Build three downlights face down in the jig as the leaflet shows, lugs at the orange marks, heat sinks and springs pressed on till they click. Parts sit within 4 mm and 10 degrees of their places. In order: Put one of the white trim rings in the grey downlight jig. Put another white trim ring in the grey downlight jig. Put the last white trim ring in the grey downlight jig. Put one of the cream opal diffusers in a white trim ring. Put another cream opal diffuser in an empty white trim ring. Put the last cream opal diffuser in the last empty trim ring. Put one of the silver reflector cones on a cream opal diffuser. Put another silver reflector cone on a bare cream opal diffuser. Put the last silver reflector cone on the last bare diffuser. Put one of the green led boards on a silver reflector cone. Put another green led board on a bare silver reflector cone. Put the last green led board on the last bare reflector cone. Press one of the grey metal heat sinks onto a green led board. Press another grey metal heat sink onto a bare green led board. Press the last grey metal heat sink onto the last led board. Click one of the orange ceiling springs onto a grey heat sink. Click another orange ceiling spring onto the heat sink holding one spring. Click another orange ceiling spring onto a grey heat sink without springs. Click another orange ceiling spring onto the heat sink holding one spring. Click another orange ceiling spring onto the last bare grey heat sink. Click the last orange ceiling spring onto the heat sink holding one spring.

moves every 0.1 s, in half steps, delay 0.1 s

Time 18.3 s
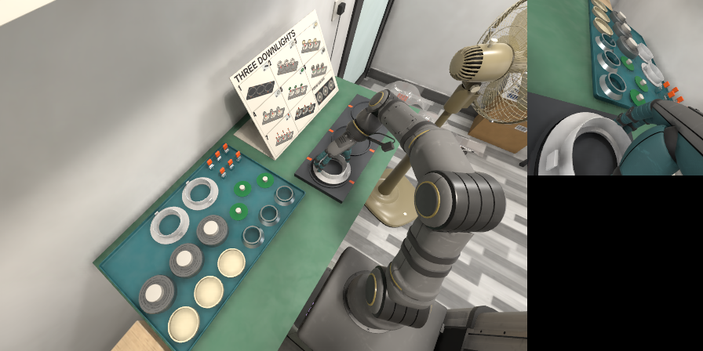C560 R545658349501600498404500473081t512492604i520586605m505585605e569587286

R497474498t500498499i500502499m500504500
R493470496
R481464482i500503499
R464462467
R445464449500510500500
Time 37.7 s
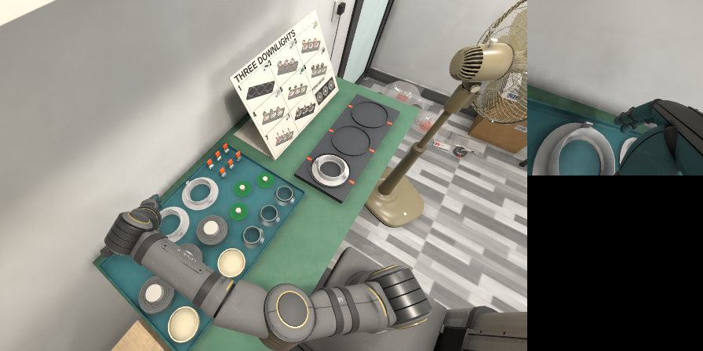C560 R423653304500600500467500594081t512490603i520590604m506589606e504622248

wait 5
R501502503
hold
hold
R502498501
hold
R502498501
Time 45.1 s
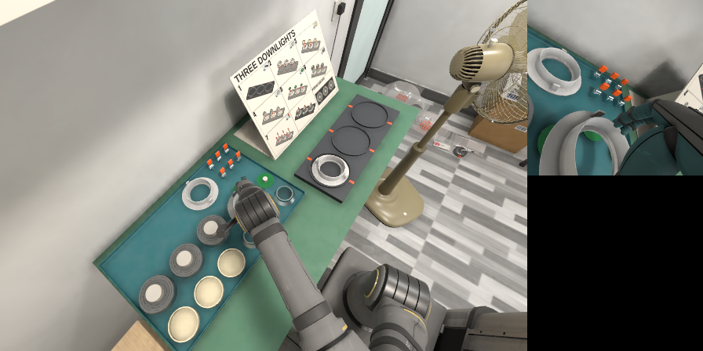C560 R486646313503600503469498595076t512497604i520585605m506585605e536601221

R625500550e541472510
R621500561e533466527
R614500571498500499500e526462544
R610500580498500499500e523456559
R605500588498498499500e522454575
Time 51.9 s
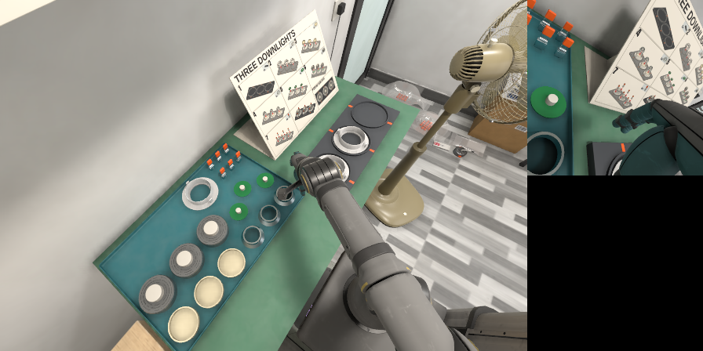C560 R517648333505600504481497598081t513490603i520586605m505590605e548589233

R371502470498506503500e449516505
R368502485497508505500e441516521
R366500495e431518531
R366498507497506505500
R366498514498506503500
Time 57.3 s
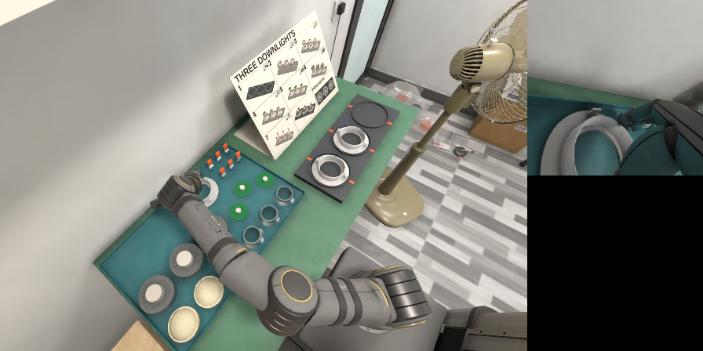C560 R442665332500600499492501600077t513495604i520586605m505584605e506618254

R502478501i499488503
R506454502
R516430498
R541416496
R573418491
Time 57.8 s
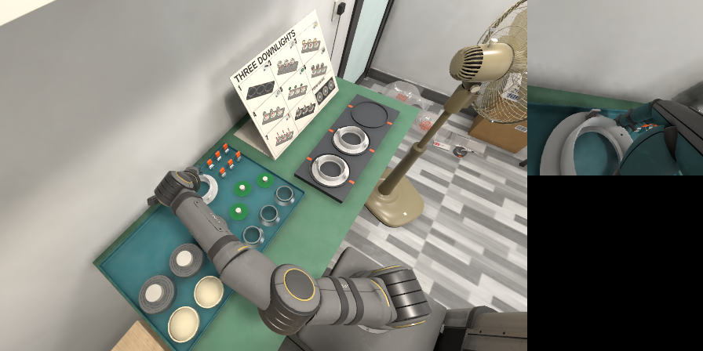C560 R442661332500600500492501600077t513495604i520586605m505584605e507615255

R603434489
R621456487
R631476486
R635490484e587440445
R636496487e590448452
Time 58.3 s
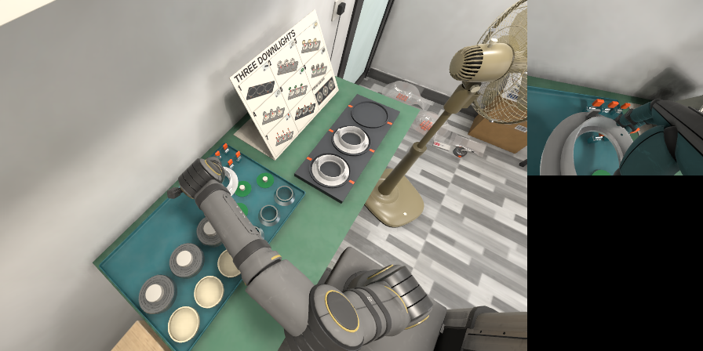C560 R463646329499600500492500600077t513495604i520586605m505584605e519601244

R636500487
R635502491
R635502499
R634502512
R634502526
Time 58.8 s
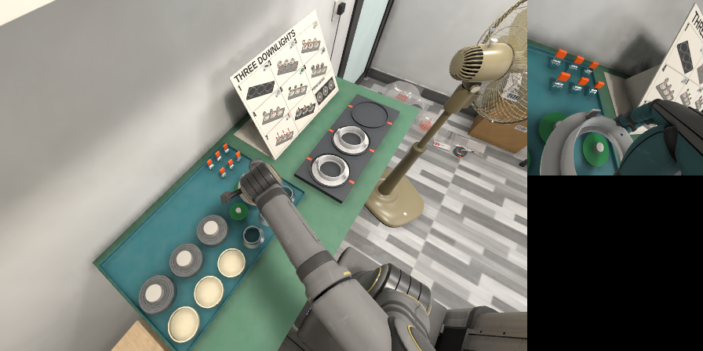C560 R489646326499600500492500600077t513495604i520586605m505584605e538592234

R628500542
R623500557501502498500
R614500571t500524502
R606500582e519474558
R600500592e521472576
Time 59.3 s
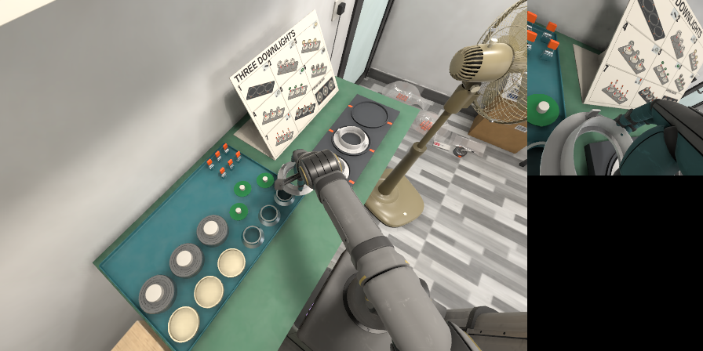C560 R520646335500600500492500600077t513495604i520586605m505584605e548588236

R593498598e528472588
R591498601e538476595
R588498602
R588500602
R588500602
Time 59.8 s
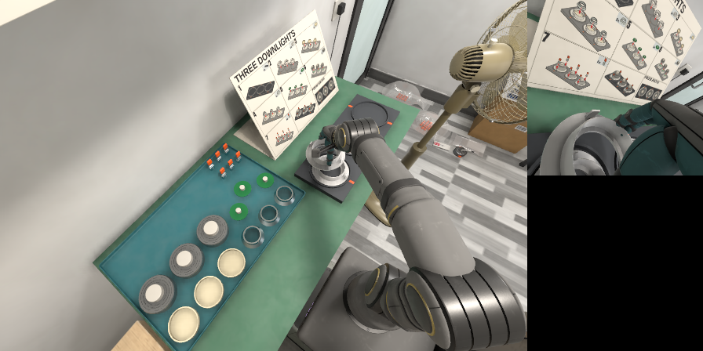C560 R540646356500600499492501600078t512494604i520585606m505583605e555582254

R588498602
R588498602500502500500
R587498601
R587500601
R587500601
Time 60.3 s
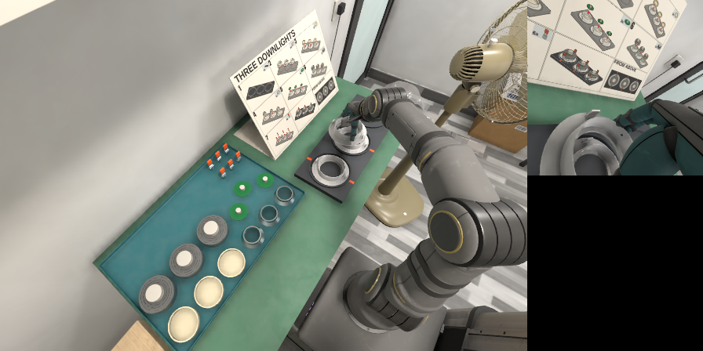C560 R560646377500600499493501600078t512494604i520585606m505583605e569584275

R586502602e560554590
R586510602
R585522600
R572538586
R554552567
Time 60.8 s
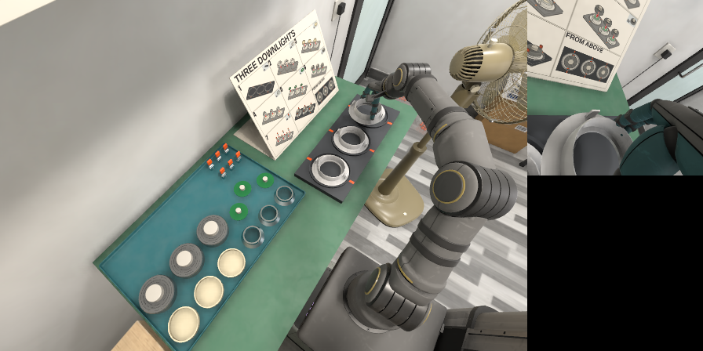C560 R578647397500600499493501600078t512494604i520585606m505583605e582596296

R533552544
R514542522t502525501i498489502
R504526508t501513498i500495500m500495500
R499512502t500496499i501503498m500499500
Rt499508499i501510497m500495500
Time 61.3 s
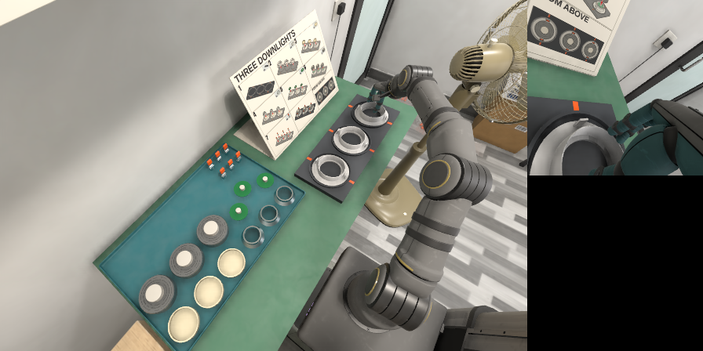C560 R588657408500600499493501600040t513519606i519572608m505571605e586606305

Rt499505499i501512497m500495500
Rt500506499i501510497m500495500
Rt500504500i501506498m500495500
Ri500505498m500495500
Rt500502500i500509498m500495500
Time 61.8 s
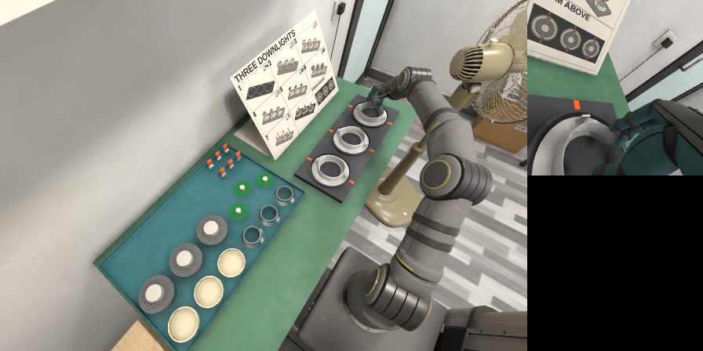C560 R588658408500600499493501600036t513524604i520578607m505566605e586606305

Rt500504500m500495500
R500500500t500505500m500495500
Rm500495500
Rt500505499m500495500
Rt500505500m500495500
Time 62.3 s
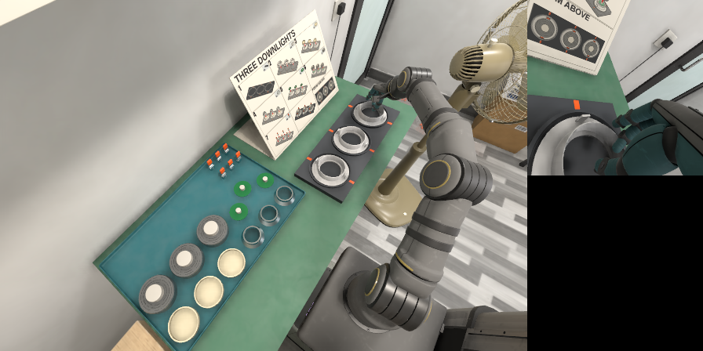C560 R588658408500600499493501600030t513529605i520586605m505558605e586606305

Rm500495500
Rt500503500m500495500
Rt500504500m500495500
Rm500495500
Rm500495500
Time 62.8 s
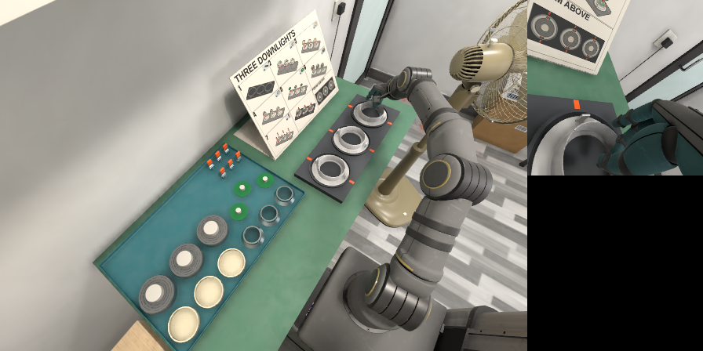C560 R588658408500600499493501600021t513535605i520586605m505550605e586606305

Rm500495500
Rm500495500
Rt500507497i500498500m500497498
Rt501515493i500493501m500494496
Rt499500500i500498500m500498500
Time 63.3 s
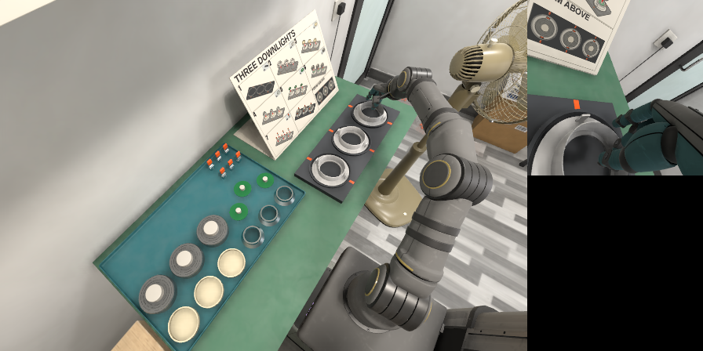C560 R588658408500600499493501600015t513537605i520585606m505544606e586606305

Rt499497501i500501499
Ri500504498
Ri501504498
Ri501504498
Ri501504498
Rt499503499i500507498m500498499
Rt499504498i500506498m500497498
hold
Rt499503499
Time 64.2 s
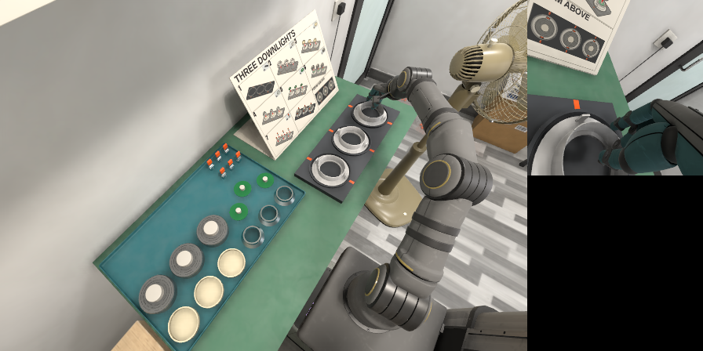C560 R588658408500600499493501600011t514539604i520582607m505542605e586606305

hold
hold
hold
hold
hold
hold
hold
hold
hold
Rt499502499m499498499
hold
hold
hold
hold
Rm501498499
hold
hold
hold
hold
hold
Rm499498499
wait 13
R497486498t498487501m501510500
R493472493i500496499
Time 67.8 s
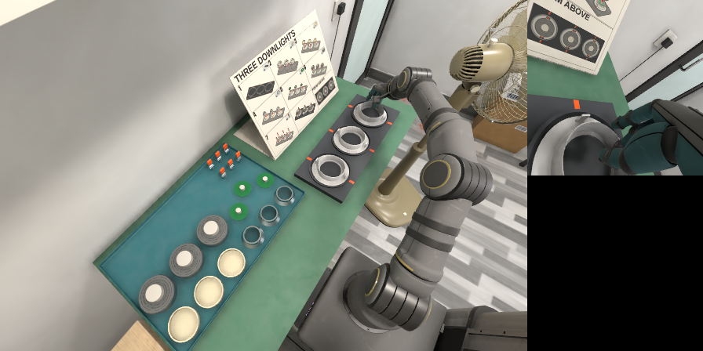C560 R588658408500600499493501600011t514539604i520583606m505542605e586606305

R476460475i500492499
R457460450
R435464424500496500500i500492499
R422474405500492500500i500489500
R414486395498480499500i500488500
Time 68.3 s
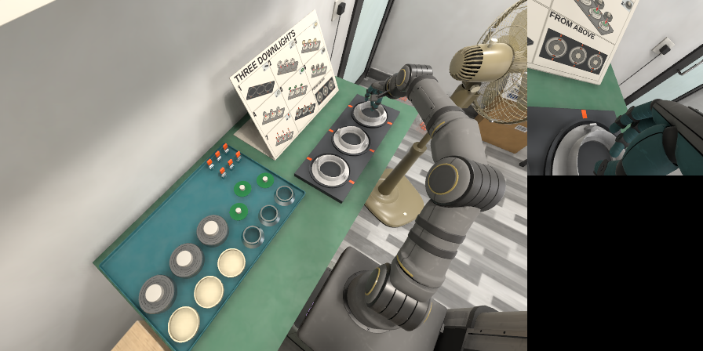C560 R583652403500600500493500600024t512527605i520575605m506552605e583597297

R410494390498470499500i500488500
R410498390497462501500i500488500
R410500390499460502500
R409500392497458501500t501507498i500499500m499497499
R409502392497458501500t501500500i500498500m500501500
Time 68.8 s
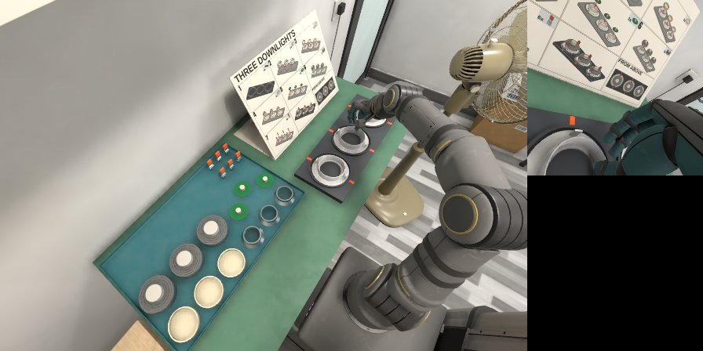C560 R563649378500600500472500596015t512526605i520557605m506552605e575585277

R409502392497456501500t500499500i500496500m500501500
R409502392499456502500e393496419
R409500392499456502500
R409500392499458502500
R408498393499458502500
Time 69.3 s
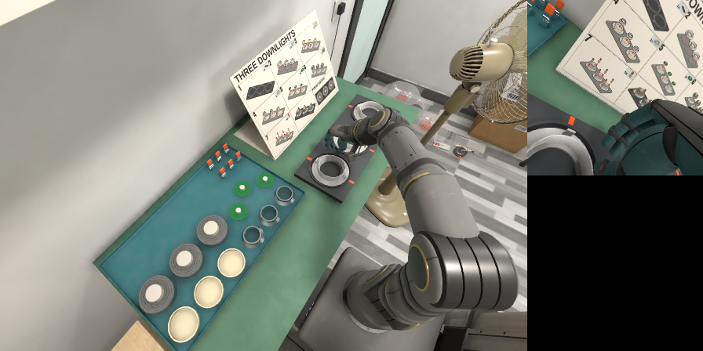C560 R543650355501600500444500583013t513527604i520553605m506552605e554582259

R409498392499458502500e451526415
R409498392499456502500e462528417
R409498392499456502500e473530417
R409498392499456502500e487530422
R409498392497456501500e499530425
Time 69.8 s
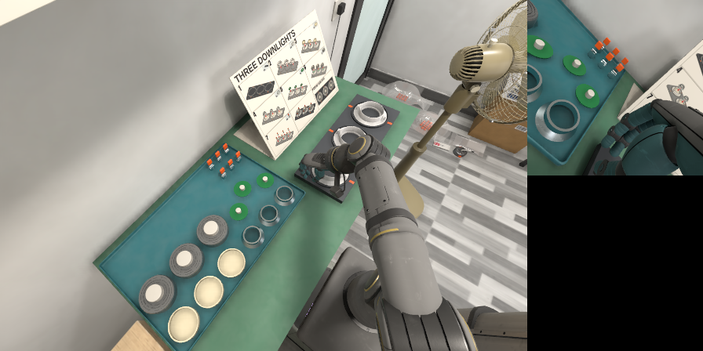C560 R524650331500600501422500562013t513526604i520552605m506552605e543588241

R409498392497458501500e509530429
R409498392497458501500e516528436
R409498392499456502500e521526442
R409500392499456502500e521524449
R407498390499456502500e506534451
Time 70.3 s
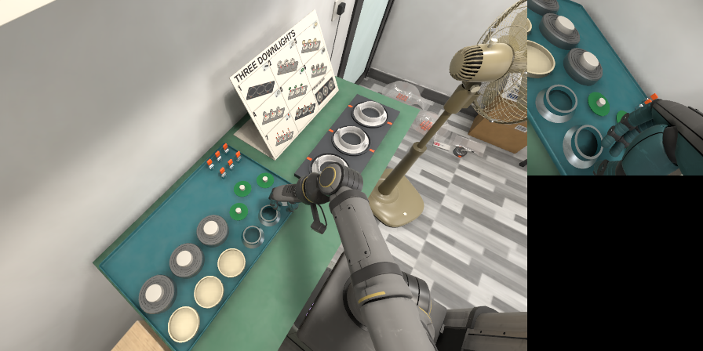C560 R505650308501600500406500535013t513526604i520552605m506552605e544594225

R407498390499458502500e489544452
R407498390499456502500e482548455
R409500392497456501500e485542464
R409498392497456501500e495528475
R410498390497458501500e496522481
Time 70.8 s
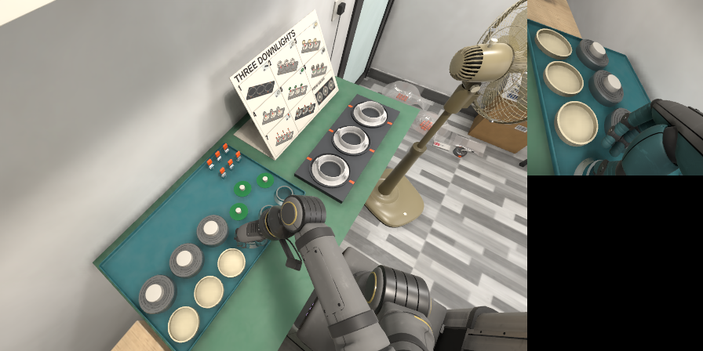C560 R487650287500600501400500508013t513526605i520552605m506552605e543603214

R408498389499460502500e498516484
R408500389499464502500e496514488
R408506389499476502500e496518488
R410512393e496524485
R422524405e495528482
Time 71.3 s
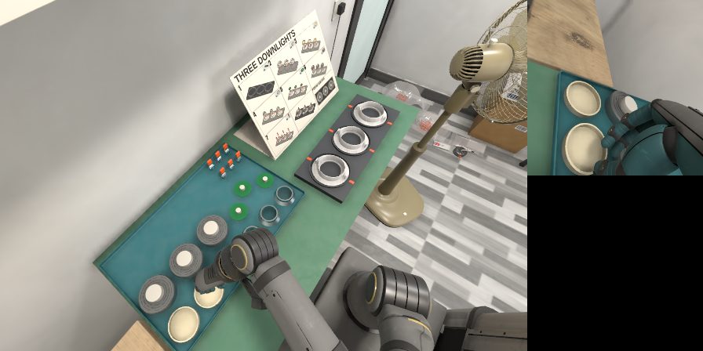C560 R466650261501600501402501478013t513526605i520552605m506552605e541608211

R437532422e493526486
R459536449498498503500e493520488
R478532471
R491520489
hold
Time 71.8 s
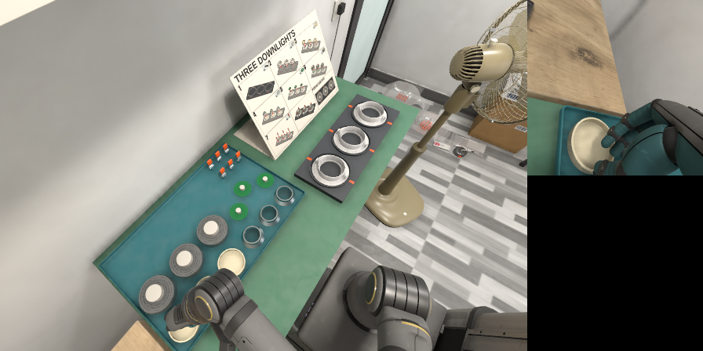C560 R453657246500600501403501477013t513526605i520552605m506552605e540613208

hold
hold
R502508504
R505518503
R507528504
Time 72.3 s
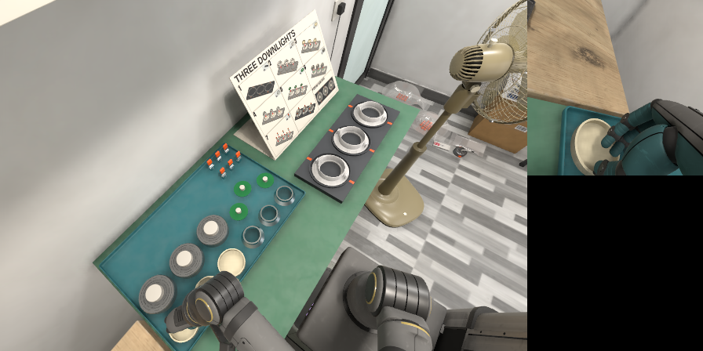C560 R453659245500600500403500476013t513526605i520552605m506552605e540613207

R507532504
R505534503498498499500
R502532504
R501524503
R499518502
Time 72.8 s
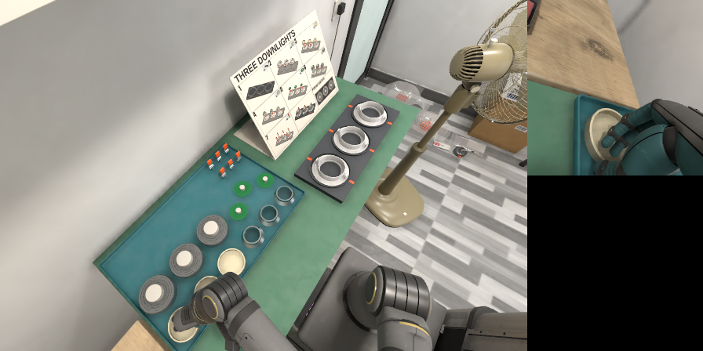C560 R454665246500600500403500476013t513526605i520552605m506552605e540614207

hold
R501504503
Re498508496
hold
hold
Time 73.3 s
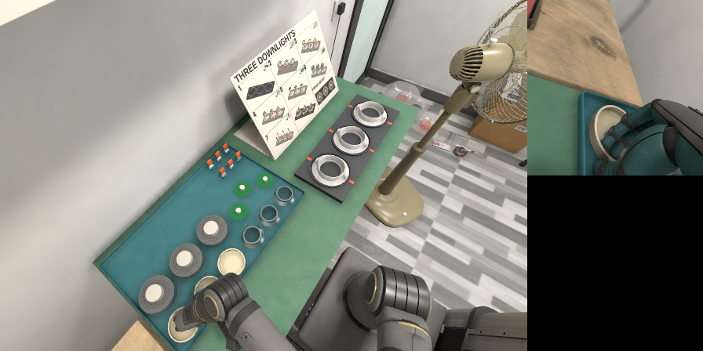C560 R454668246500600500403500475013t513526605i520552605m506552605e540615207

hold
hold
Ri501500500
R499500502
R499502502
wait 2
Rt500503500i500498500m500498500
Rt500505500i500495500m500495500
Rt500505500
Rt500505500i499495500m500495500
